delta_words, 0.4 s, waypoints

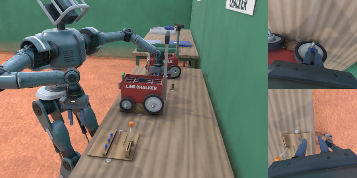R -248 517 865, 2 100 -8, -100 2 2, 38. L 172 589 1533, -4 97 -26, 98 -1 -18, 11. Base. Camera 1459, 0 38 92, 100 0 0

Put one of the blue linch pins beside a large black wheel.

L down 10 close 11 B500500500
